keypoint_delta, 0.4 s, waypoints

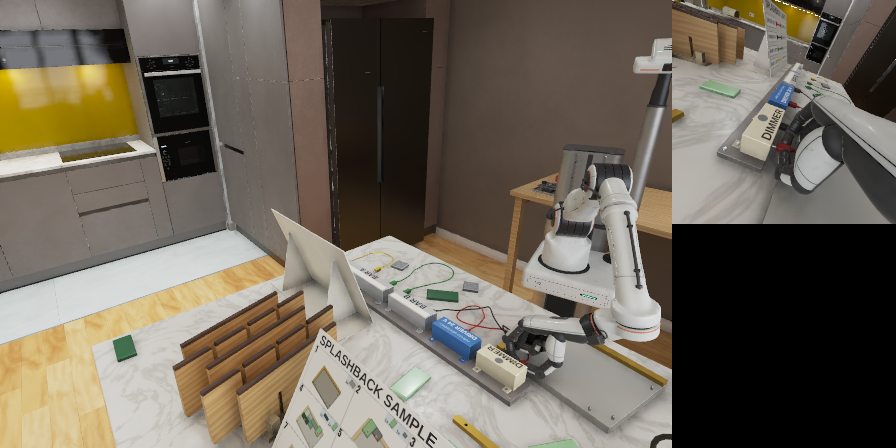R 435 770 814, -36 93 -5, -56 -17 81, 0, tips 21 52 153, 26 81 157, 9 64 89, -15 61 80, -31 60 72. Base. Camera 795, -2 40 92, 100 4 0

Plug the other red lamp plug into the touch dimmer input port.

R494500496500500500500500500t506520490i503480488m500500500r500500500l501500500 B500500500
